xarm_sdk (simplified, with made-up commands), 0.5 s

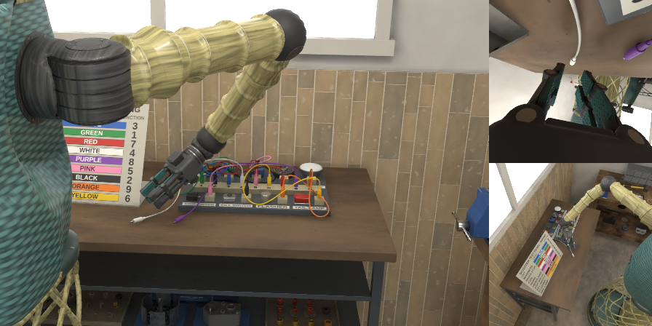R 638 -129 66, -62 56 -55, -67 -74 0, 32. Base. Camera -932 -658 775, 92 16 -35, 18 -98 2
arm.set_servo_cartesian([638.3, -129.0, 65.6, -179.8, 56.6, -42.2])
arm.set_gripper_position(242)
base.move(0.0, 0.0, 0.0)

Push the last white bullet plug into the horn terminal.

arm.set_servo_cartesian([613.7, -107.2, 47.9, -179.6, 56.1, -42.1])
arm.set_gripper_position(166)
base.move(0.1, 0.0, 0.0)
